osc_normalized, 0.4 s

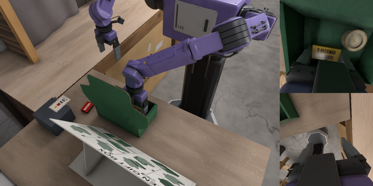R 410 -271 141, 0 0 -100, 0 -100 0, 94. L 539 -18 20, 14 2 -99, 10 -99 0, 82. Camera 907 373 737, -48 -46 -75, -63 77 -6

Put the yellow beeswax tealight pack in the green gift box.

[0.000, 0.000, 0.000, 0.000, 0.000, 0.000, -1.00, 0.001, -0.004, -0.002, 0.000, 0.000, 0.000, -0.96]
